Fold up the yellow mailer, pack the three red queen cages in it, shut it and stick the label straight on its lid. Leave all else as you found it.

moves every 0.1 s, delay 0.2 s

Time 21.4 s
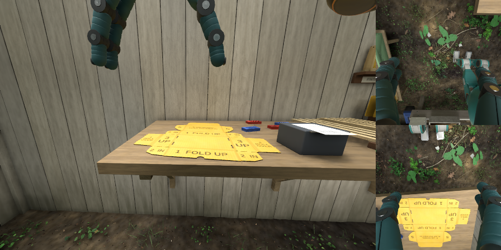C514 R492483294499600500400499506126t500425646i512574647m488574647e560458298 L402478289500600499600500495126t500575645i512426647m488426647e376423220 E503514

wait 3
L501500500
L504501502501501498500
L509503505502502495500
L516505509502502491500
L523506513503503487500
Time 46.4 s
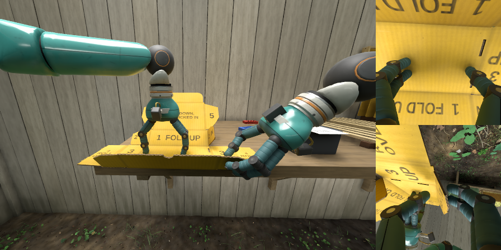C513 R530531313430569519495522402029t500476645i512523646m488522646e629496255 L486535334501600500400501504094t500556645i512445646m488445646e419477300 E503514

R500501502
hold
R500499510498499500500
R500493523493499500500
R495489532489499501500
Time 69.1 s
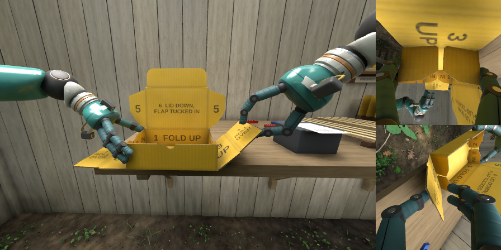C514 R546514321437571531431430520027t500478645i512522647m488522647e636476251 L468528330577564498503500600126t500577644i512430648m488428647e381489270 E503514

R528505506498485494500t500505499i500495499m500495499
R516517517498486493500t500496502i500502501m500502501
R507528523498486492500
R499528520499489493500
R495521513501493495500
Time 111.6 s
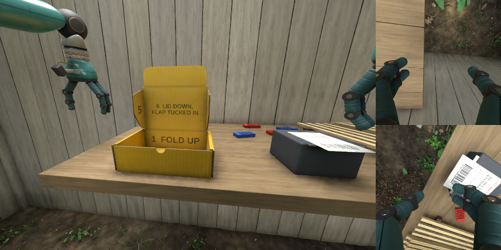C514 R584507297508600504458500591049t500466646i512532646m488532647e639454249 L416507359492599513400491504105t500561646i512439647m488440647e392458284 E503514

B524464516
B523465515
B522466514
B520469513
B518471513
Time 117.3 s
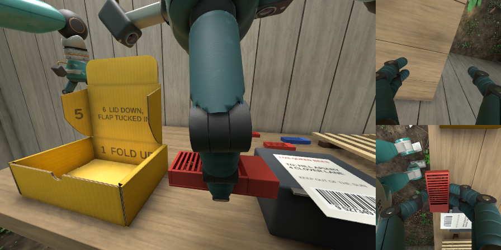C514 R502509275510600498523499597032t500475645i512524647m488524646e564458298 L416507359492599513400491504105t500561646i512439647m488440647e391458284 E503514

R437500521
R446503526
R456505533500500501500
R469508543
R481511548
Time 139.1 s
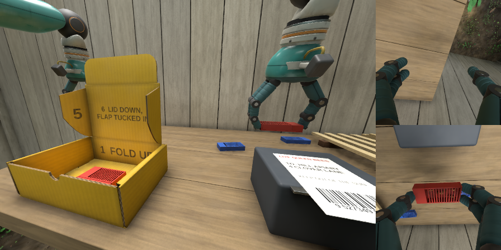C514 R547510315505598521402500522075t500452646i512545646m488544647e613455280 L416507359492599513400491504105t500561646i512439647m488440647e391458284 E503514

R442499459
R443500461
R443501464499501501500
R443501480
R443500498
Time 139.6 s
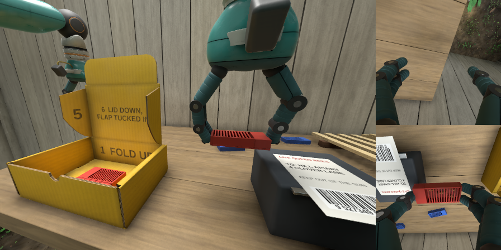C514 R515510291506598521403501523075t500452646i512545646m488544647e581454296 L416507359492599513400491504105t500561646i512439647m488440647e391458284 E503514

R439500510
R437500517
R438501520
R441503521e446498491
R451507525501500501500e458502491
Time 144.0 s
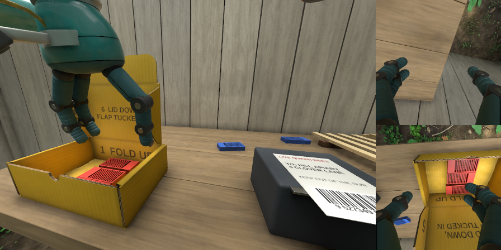C514 R480509293504598520403499524091t500445646i512553646m488553647e551453297 L416507359492599513400491504105t500561646i512439647m488440647e391458284 E503514

R557498489
R558498493
R559498497
R558499500
R558499504
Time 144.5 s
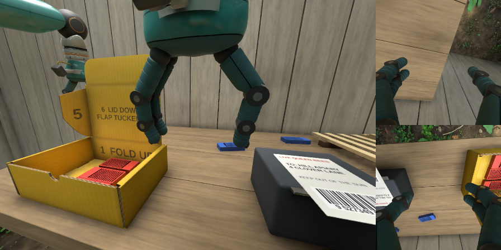C514 R511507288504598520403499524091t500445646i512553646m488553647e581453296 L416507359492599513400491504105t500561646i512439647m488440647e391458284 E503514

R557499507e562497470
R551500509
R543500509
R530499507
R517500505
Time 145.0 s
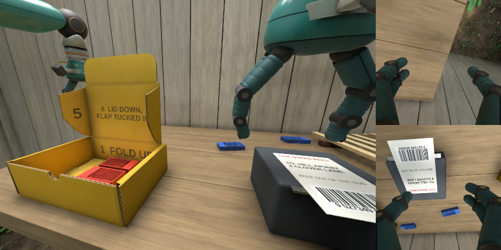C514 R540507292504598520403499524091t500445646i512553646m488553647e612452280 L416507359492599513400491504105t500561646i512439647m488440647e390458284 E503514

R508500503
hold
hold
hold
B499501500
B498504498
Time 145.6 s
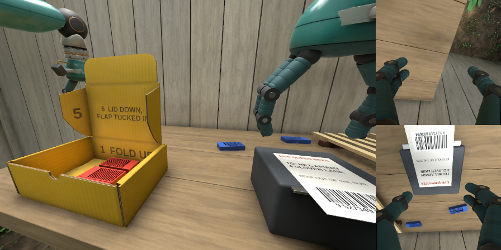C514 R545507293505598520403500525091t500445646i512553646m488553647e617452276 L416507359492599513400491504105t500561646i512439647m488440647e391458284 E503514

B495507496
B493511495
B490515493
B488519491
B486522489
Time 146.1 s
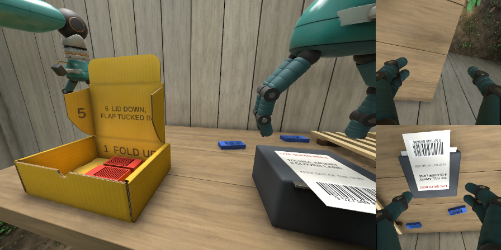C514 R545507293505598520403500525091t500445646i512553646m488553647e616452276 L416507359492599513400491504105t500561646i512439647m488440647e390458284 E503514

B484525488
B482527487
B480530486
B479533484
B478535483
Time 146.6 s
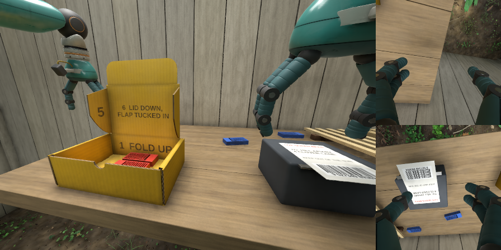C514 R545507293505598520403500525091t500445646i512553646m488553647e616452276 L416507359492599513400491504105t500561646i512439647m488440647e390458284 E503514

B477536483
B475537482
B475538482
B475539482
B475539481
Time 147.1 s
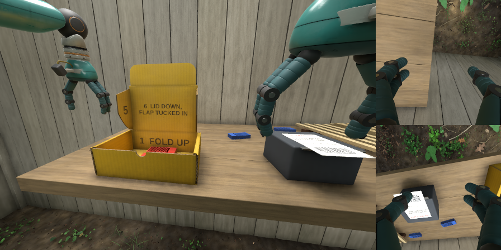C514 R545507293505598520403500525091t500445646i512553646m488553647e616452276 L416507359492599513400491504105t500561646i512439647m488440647e391458284 E503514

B475539481
B476538482
B477537483
B478535483
B478533484
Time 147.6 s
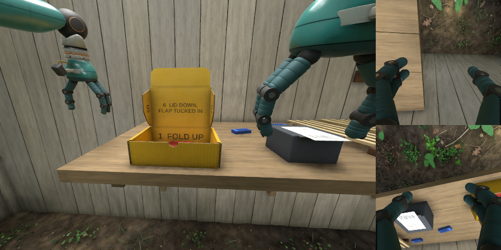C514 R545507293505598520403500525091t500445646i512553646m488553647e617452276 L416507359492599513400491504105t500561646i512439647m488440647e391458284 E503514

B479531485
B481529486
B483527487
B485523489
B487520491
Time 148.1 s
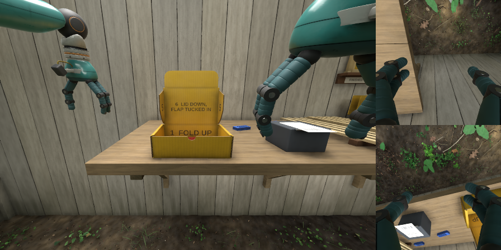C514 R545507293505598520403500525091t500445646i512553646m488553647e617452276 L416507359492599513400491504105t500561646i512439647m488440647e391458284 E503514

B490516492
B492513493
B494509495
B496505498
hold
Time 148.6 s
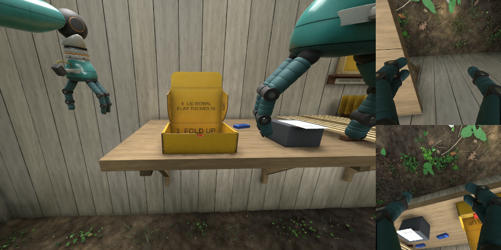C514 R545507293505598520403500525091t500445646i512553646m488553647e617452276 L416507359492599513400491504105t500561646i512439647m488440647e391458284 E503514

hold
hold
hold
hold
R497483500502483496500t500503500i500498500 L526504487507512490500t500497500i500504500m500503500
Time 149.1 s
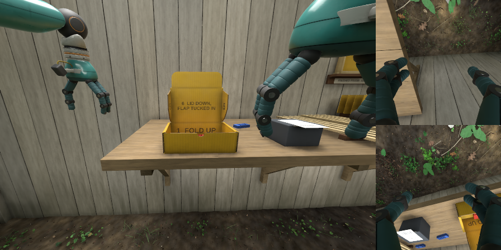C514 R545507293505598520403500525091t500445646i512553646m488553647e616452276 L416507359492599513400491504105t500561646i512439647m488440647e391458284 E503514

R494467500503466492500t500507500i500496500m500497500 L551508476514524480500t500495500i500503500
R491461498503460490500t500505500 L558509474516529476500t500498500i500501500
R491464498503460490500t500503500i500494500m500495500 L556510482516530476500t500497500i500504500m500505500
R492469500504460490500t500501500i500494500m500495500 L554511491516530476500e487516484
R492472503504461491500t500501500i500494500m500495500 L551510497516529475500t500494500i500508500m500505500
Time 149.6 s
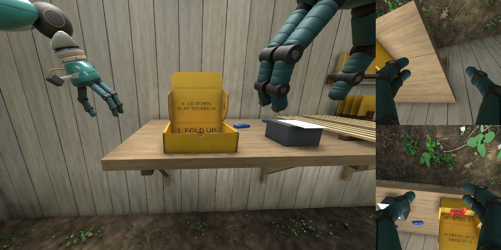C514 R542491293505596528405513470082t500451646i512549646m488550647e613445277 L440511350531591529411516543098t500558646i512442647m488444647e380463272 E503514

R491474510503466492500t500502500i500495500m500495500 L548510502516529475500t500498500i500504500m500505500
R490476521502473493500t500506500i500494500m500495500 L544511505516529475500t500494500i500504500m500505500
R489477538502475494500t500503500m500495500 L540510508516529476500t500493500i500504500m500505500
R488477553502475494500t500506500i500495500m500495500e487499511 L537511510515527477500t500494500m500505500
R488479564502475494500t500507500i500496500m500495500e482499514 L529513514511518484500t500494500i500504500m500505500
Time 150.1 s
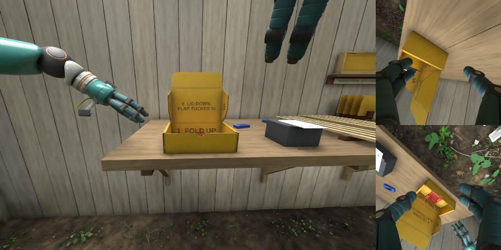C514 R536477302499594535441527424070t500455646i512541646m488543647e609442280 L466515351580557520459527587084t500551646i512449647m488451647e383484274 E503514

R487481570503475494500t500508500i500495500m500495500e477500517 L519516516506508493500i500504500m500505500
R485484574503475494500t500505500i500495500m500495500 L511514515t500494500i500504500m500505500
R484487574503476494500t500505500i500495500m500495500 L505509512t500496500i500508500m500505500
R482491570504478495500t500505500i500495500m500495500 L501505506t500494500i500504500m500505500
R480496564504481496500t500505500i500495500m500495500 L500503501500500500500i500505500m500504500
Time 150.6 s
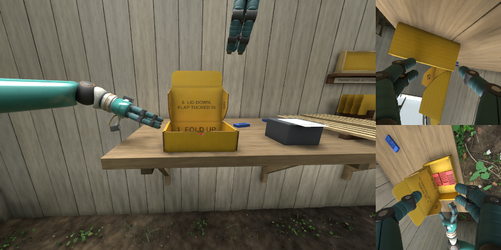C514 R528466340493593535484534407055t500463646i512535646m488536647e594441289 L476520358590542510479522595069t500543646i512456647m488458647e396496283 E503514

R478499554503488497500t500505500i500495500m500495500e455496513 L500501500t500499500i500502500m500502500
R477499544502496499500t500505500i500495500m500495500e456494508 Lt500492498i500508499m500507499
R482500530t500505500i500495500m500495500 Lt500498500i500501500m500501500
R489502519t500501500i500500501m500499500 Lt500501500i500501500
R494499509t500504499i500497500m500496499
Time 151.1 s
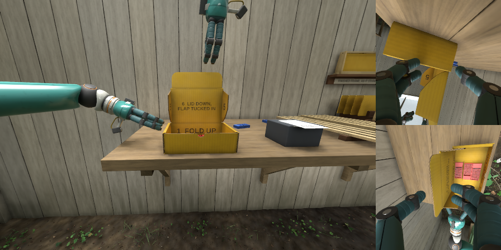C514 R518466366491593536503537407041t500470646i512528646m488529647e571440295 L476522359590542510479522595055t500536645i512463646m488464646e398497283 E503514

Rt500502500i500498500m500497500 Lt500502500
Rt500504499i500497499m500497499
Rt500501500i500499500m500499500
hold
hold
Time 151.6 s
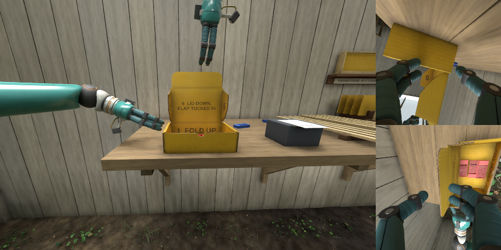C514 R516466368490592537503538407034t500474645i512525646m488525646e568440295 L476522359590542510479522595060t500539646i512462647m488462647e397497283 E503514

R500510501 L507501500
R500519502t500504499i500496499m500497499 L514502501
R501524502t500504500i500495500m500496500 L512505501
R501523502 L504506500
R500519501t500503501i500496501m500497501 L500508500
R499512501t500504500i500495500m500496500 L499509500
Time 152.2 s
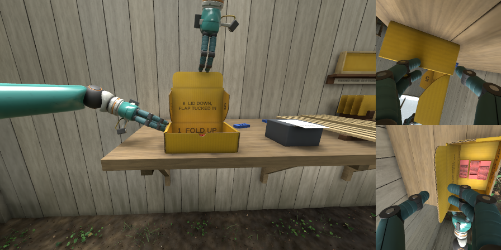C514 R516474369491592537502538407029t500477645i512522646m488523646e571445296 L480523359590542510479522595060t500539646i512462647m488462647e399498283 E503514

R500507501t500504500i500495500m500496500 L499513499
Rt500505500i500494500m500495500 L500516499e500503499
Rt500504500i500495500m500495500 L500517498e500502499
Rt500504500i500495500m500496500 L499516498
Rt500504500i500494500m500495500 Li500501500m500503501
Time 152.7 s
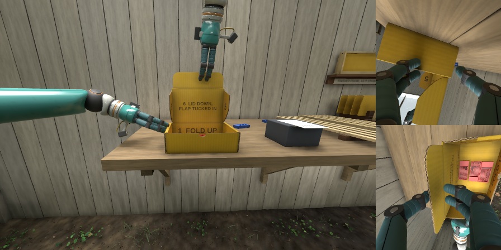C514 R516479369490592537502538407017t500483645i512515647m488518646e572448297 L480524360591540511479523595061t500539646i512461647m488460646e400499284 E503514

Rt500504500i500495500m500495500 Lm500504501
Rt500504500i500494500m500495500
R500500501502500500500t500505500i500494500m500495500 Lm500505500
R500504503510500500500t500500501i500498500m500495500 Li500501500
R501509506519500501500t500499500i500499499m500495500 Lm500506500
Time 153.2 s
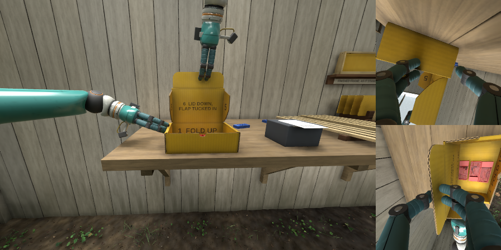C514 R516479369490592537502538407006t500487645i512509647m488512647e572448297 L480524360591539510479524595061t500539646i512461647m488459646e401499284 E503514

R501514506524500501500t500502499i500497499m500498500 Li500501500
R501516505525500500500t500510497i500496499m500498499 Lm500506501
R500517503525500500500t500517494i500492498m500497498 Lm500506501
R500520503524500501500t500520491i500490496m500494497e521517495 Lm500506501
R500522503524499501500t500518492e517521496
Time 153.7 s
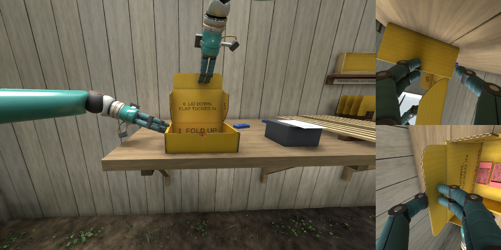C513 R516482372490571570502570429005t500484647i512507647m488506646e587455295 L480524360591539510479524595060t500539646i512463646m488461646e401499284 E503514

R500521503524499500500e513528497 Li500499500m500506500
R500520503524500500500t500514494e508532498
R500520503525500501500 Lm500507500
R500521504524500501500
R500521506524500500500
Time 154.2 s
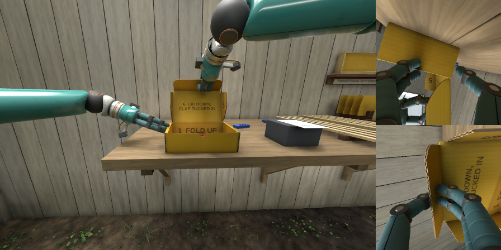C514 R516488373489532594501595468000t500488645i512505646m488504645e593469293 L480524360591539510479524595060t500539646i512462646m488461646e400499284 E503514

R500520508524500500500
R500520508524500500500 Lm500508501
R500517507519500500500
R500512505511500500500t500510496i500494498m500496498 Lm500508500
R500501499498500500500t500503499i500498499m500499499
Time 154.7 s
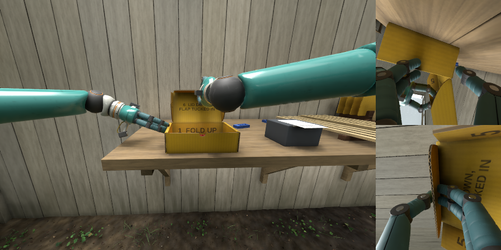C514 R516495376489488599500599512000t500489645i512505646m488505645e590487291 L480524360591539510479524595060t500539646i512462646m488461647e400499284 E503514

R500491492485500500500t500499500i500501500m500501500
R500486490479500499500t500498500i500502500m500502500 Lm500509500
R500486492478500499500t500500499i500500499m500500499e508465503
R500490496477500499500t500500499i500501500m500501500
R501493498477500499500t500497499i500504500m500504500
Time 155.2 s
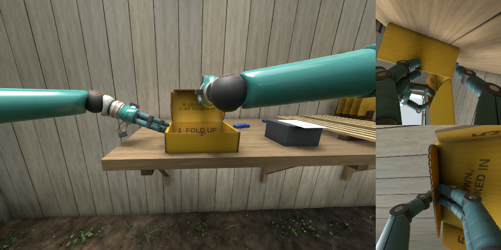C514 R516492372488504599500600496003t500486646i512506646m488506645e594478292 L480524360591539510479524595060t500539646i512462646m488461647e400499284 E503514

R501495499477500499500t500491500i500514500m500511501
R500495500477500499500t500495500i500508500m500507501
R500496501477500500500t500492500i500511500m500511501 Lm500510499
R500498501477501500500t500497501
R500498502477501499500t500495500i500508500m500509500
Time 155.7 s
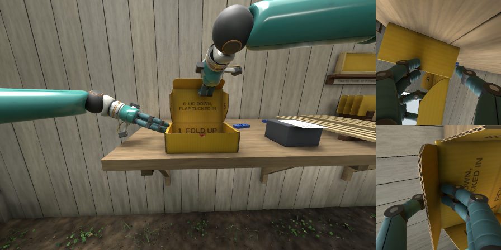C514 R516488370488544589502590456017t500480645i512515646m488514646e593463293 L480524360591539510479524595060t500539646i512462646m488461647e401499284 E503514

R499499503476500499500m500506500
R499500505476500500500t500495500i500506500m500507500
R499500506476500500500
R499500508476500499500t500489500i500512500m500512500 Lm500510500
R499500508477500499500t500483500i500517500m500517500 Li500500501
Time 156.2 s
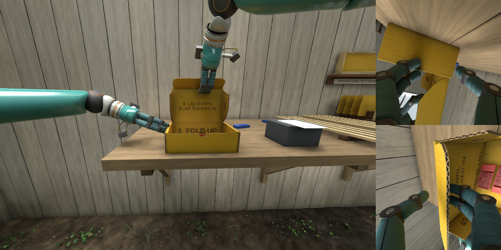C514 R516488371490577562502563422034t500474645i512525646m488525646e583454296 L480524359591539510479524595060t500539646i512462646m488461646e400499284 E503514

R499501505486500500500 Lm500511500
R501501503
R502501502i500504500
Lm500511499
Li500499500m500511499
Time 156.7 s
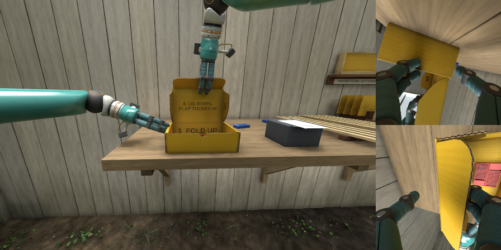C514 R516488372490591540503541409068t500457645i512542646m488542646e573452297 L480524359591539510479524595060t500539646i512462647m488461647e401499284 E503514

hold
R500502503
R500503504
R500503503
hold
Lm500511498
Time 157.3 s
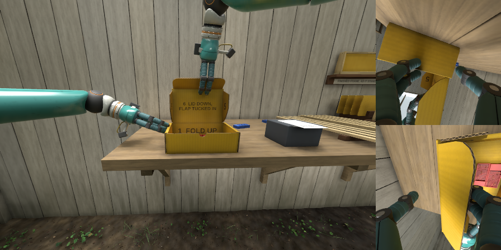C514 R516488373490591541502541409069t500456645i512542646m488543646e573452298 L480524359591539510479524595060t500539646i512462647m488461647e401499284 E503514

Li500498500
R500502500498500500500t500498500i500502500m500502500 Lm500512498
R502510490489500500500
R503516479481499499500t500496500i500504500m500504500 Lm500512499
R501512473481499499500
R497503470484500499500t500497500i500504500m500504500 Li500498501
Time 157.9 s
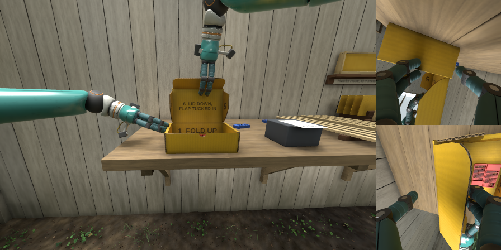C514 R517491369490595531503531405072t500455645i512544646m488544646e571453298 L480524359591539510479524595060t500539646i512462646m488461646e400499284 E503514

R494499468487500500500t500498500
R492500468489500500500
R491503469490500499500
R490507469490500499500e502502500
R489515474490500500500 Li500497501
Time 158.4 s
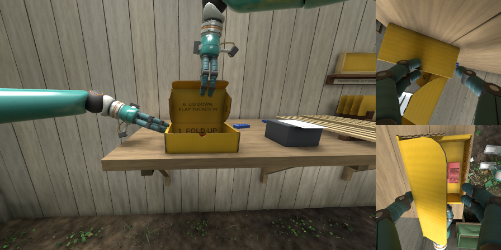C514 R515493351491599506503506400081t500450645i512548646m488548646e571454298 L480524359591539510479524595060t500539646i512462646m488461646e400499284 E503514

R489522481490500500500t500504500i500499500m500499500 Lm500513499
R489527498488500500500
R490528513487500500500t500503500i500496500m500496500
R494522514495499500500t500504500i500497500m500497500
R498514507505499500500t500506500i500495500m500496500
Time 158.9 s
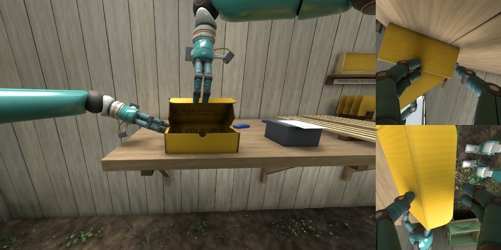C514 R509502342492599487503487401079t500451645i512547646m488548646e563460299 L480525359591540510479524595060t500539646i512463646m488462646e401499284 E503514

R501509504511500500500
R501509504512500500500i500494500m500496500
R501509505511500500500t500504500i500492500m500494500 Lm500513499
R501510507510500501500t500504500i500491500m500494500
R501510509509500501500t500504500m500494500 Li500496501
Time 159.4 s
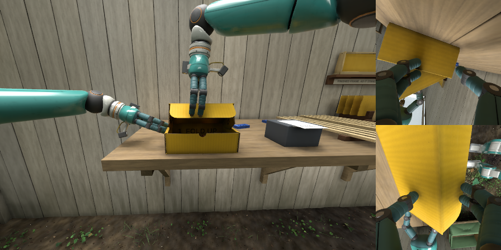C514 R508508345492600498504498400070t500457645i512545646m488543646e570462299 L480524359591539510479524595060t500539646i512463647m488462647e401499284 E503514

R501511509508501500500t500504501i500492500m500494500
R501510507508501500500t500504501i500493500m500494500e510501499 Lm500513499
R501509503507500500500t500504501i500493500m500494500
R502508501507500500500t500503500 Lm500514499
R502509500507500500500
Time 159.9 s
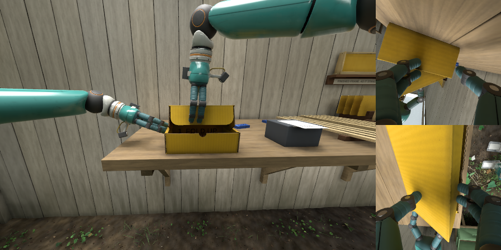C513 R508511348491599514503515401058t500463645i512539647m488538646e575463298 L480524360591539510479524595060t500539646i512463647m488462647e400499284 E503514

R501510498505500500500t500502500i500497500m500497500 Li500495500
R501511496t500501500m500499500
R501510496498500500500t500500501i500499500 Lm500514498
R501508497494500500500t500501500
R501506493490500499500t500501500i500499500m500499500
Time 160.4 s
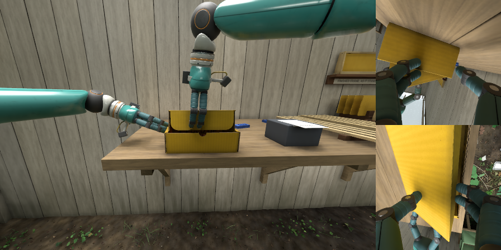C514 R508515345490597523504523403059t500462645i512538647m488537647e579465298 L480524360591539510479524595060t500539646i512462647m488462647e400499284 E503514

R502505487486500499500t500500499i500501500m500501500
R501504488482500499500t500500499i500504500m500504500
R501504494481500499500t500499500i500505500m500505500
R500505499487500500500t500499500i500505500m500505500
R500506501494500500500t500499501
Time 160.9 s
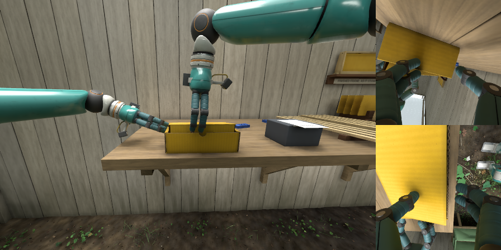C514 R508516339492600500504501400065t500457645i512539647m488539647e574467299 L480524359591539510479524595060t500539646i512462646m488462647e400499284 E503514

R501506502497500500500
R500505502t500498501i500503500m500503500 L499515499t500502500i500495501m500512499
R500496502t500498500 L499510499i500494501
R502486502499502500500t500499500i500500499m500499500 L499503499
R517478500500516504500t500505500i500496500m500496500 L499492499
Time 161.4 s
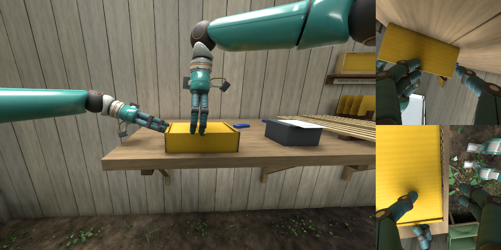C514 R508518339492599491504492400071t500455646i512544647m488543647e572467299 L480524359591540510479524595061t500540646i512462646m488462647e400499284 E503514

R534476496501531509500t500510499i500493499m500493499e555493487 L500482500502500504500t500498500i500499500m500508499
R544478493502539511500t500505500i500496500m500497500 L507476497502505513500t500496500i500505499m500499500
R544481491501540512500t500503500i500496500m500496500 L512480492501510524500t500492499i500510499m500498500
R542488491501540512500t500501500 L513484491501511530500t500496500i500505500m500495501
R542491492501541512500t500504500i500498500 L512485491501512532500t500499500i500501500m500500501e525452525
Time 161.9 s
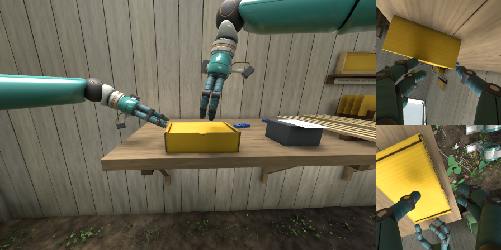C514 R522506337477597501460491409061t500461645i512539646m488539646e598465291 L482517358585553506481519596056t500538646i512461647m488470646e400488288 E503514

R541496492500539514500t500502500i500498500m500498500 L513486490501512532500t500495500i500503500m500504500
R542500492500537517500t500502500i500498500m500498500e551500452 L513486490502511530500t500495500i500505500m500504500
R542503492501537519500t500506499i500494499m500494499e549497445 L511490492501509524500
R541502491501537520500t500505500i500495500m500495500 L507493495500506516500t500495500i500505500m500503500
R540503491501537520500t500505500i500495500m500495500 L503498497500503508500i500505500
